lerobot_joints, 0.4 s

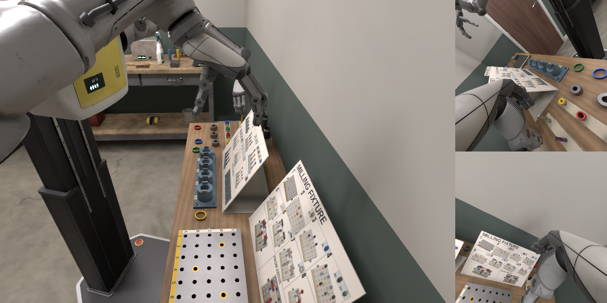R joints 73 64 -42 122 -112 97 -113, 535 -172 520, 0 0 -100, 100 0 0, 104, tips 9 -10 133, 25 112 135, 7 113 135, -11 113 131. L joints 17 92 -49 88 142 -54 -119, 422 586 188, 21 0 -98, -4 100 -1, 58, tips 13 -14 134, 25 -88 136, 6 -88 135, -11 -89 132. Torso joints 919. Base. Camera 646 -632 735, -20 81 -55, 97 24 0
{"right_j1.pos": 72.6, "right_j2.pos": 64.0, "right_j3.pos": -41.6, "right_j4.pos": 121.7, "right_j5.pos": -111.7, "right_j6.pos": 97.2, "right_j7.pos": -113.5, "right_grip.pos": 100, "right_thumb_x.pos": 8.8, "right_thumb_y.pos": -10.0, "right_thumb_z.pos": 133.1, "right_index_x.pos": 24.9, "right_index_y.pos": 112.2, "right_index_z.pos": 134.9, "right_middle_x.pos": 6.5, "right_middle_y.pos": 112.7, "right_middle_z.pos": 135.3, "right_ring_x.pos": -11.4, "right_ring_y.pos": 113.1, "right_ring_z.pos": 131.3, "left_j1.pos": 17.2, "left_j2.pos": 92.0, "left_j3.pos": -49.1, "left_j4.pos": 88.0, "left_j5.pos": 141.9, "left_j6.pos": -54.3, "left_j7.pos": -119.4, "left_grip.pos": 56, "left_thumb_x.pos": 12.5, "left_thumb_y.pos": -13.8, "left_thumb_z.pos": 134.1, "left_index_x.pos": 25.2, "left_index_y.pos": -87.7, "left_index_z.pos": 135.6, "left_middle_x.pos": 6.4, "left_middle_y.pos": -87.8, "left_middle_z.pos": 135.0, "left_ring_x.pos": -11.2, "left_ring_y.pos": -88.6, "left_ring_z.pos": 131.7, "t1.pos": 918.6, "forward.pos": 0.0, "left.pos": 0.0, "turn_left.pos": 0.0}

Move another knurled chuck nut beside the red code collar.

{"right_j1.pos": 73.0, "right_j2.pos": 64.1, "right_j3.pos": -41.3, "right_j4.pos": 121.5, "right_j5.pos": -111.2, "right_j6.pos": 97.5, "right_j7.pos": -113.6, "right_grip.pos": 100, "right_thumb_x.pos": 8.8, "right_thumb_y.pos": -9.9, "right_thumb_z.pos": 133.1, "right_index_x.pos": 24.9, "right_index_y.pos": 112.2, "right_index_z.pos": 134.9, "right_middle_x.pos": 6.5, "right_middle_y.pos": 112.7, "right_middle_z.pos": 135.4, "right_ring_x.pos": -11.4, "right_ring_y.pos": 113.0, "right_ring_z.pos": 131.4, "left_j1.pos": 31.2, "left_j2.pos": 81.8, "left_j3.pos": -51.4, "left_j4.pos": 77.5, "left_j5.pos": 132.0, "left_j6.pos": -60.3, "left_j7.pos": -111.4, "left_grip.pos": 56, "left_thumb_x.pos": 12.8, "left_thumb_y.pos": -13.6, "left_thumb_z.pos": 134.1, "left_index_x.pos": 25.2, "left_index_y.pos": -87.9, "left_index_z.pos": 135.7, "left_middle_x.pos": 6.4, "left_middle_y.pos": -87.9, "left_middle_z.pos": 135.0, "left_ring_x.pos": -11.2, "left_ring_y.pos": -88.3, "left_ring_z.pos": 131.6, "t1.pos": 914.6, "forward.pos": 0.0, "left.pos": 0.0, "turn_left.pos": 0.0}
